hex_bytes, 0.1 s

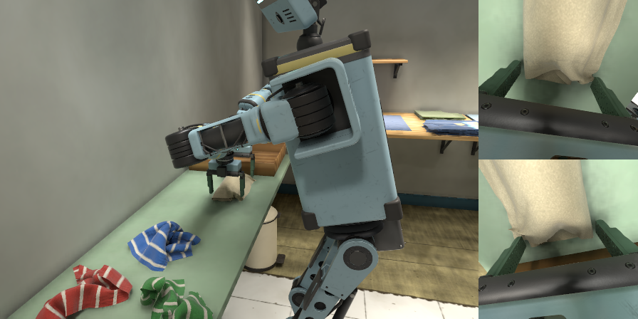R -20 518 1354, -2 100 -5, -96 0 28, 110. L -63 516 1157, 1 100 4, 96 1 -29, 110. Base. Camera 548, -1 32 95, 100 3 0

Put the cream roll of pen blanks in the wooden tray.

8027FF83A80080080000D806805837800800800000800800800
